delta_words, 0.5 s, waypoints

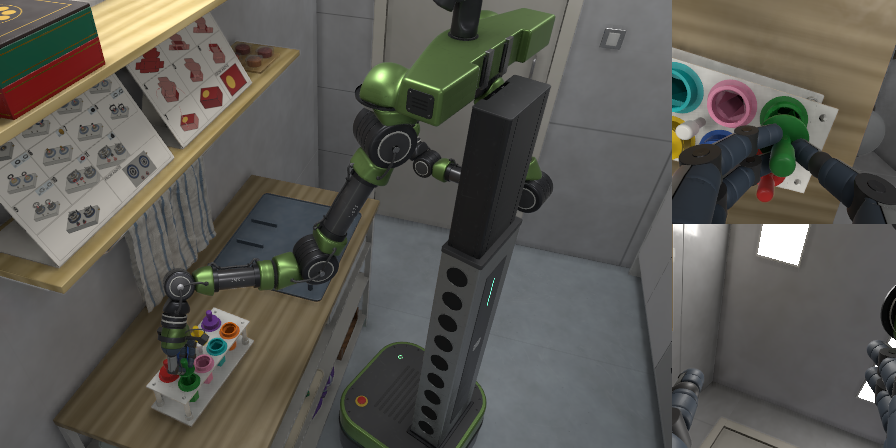R 220 770 1587, -15 -98 13, 76 -19 -62, 126, tips 0 -75 146, 12 74 147, -12 74 147. L -379 1179 870, 3 100 -1, -23 0 -97, 5, tips 0 14 145, 12 -10 146, -12 -6 146. Base. Camera 2122, 1 63 78, 100 -1 0

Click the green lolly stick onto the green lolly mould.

R right 0 tipaway 0t500500500i500500500m500500500 L right 3 down 51 away 1 tipaway 0 close 1t500500500i500501500m500500500 B500500500
